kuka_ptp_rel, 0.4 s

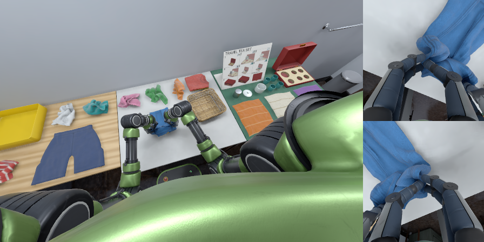R joints -18 -4 113 26 -79 139, 445 -51 889, 0 -1 -100, -48 -88 1, 0, tips 0 -7 145, 12 4 147, -12 5 147. L joints -12 -6 115 29 -82 134, 443 86 889, 0 0 -100, 48 -88 0, 0, tips 0 8 145, 12 -4 146, -12 -5 147. Torso joints 673. Base. Camera 92 -17 1658, 42 -12 -90, -27 -96 0

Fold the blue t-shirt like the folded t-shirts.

R: PTP_REL {A1 1.55, A2 8.28, A3 -9.37, A4 -3.06, A5 0.26, A6 7.64}
L: PTP_REL {A1 0.76, A2 8.19, A3 -8.99, A4 -3.79, A5 0.81, A6 8.29}
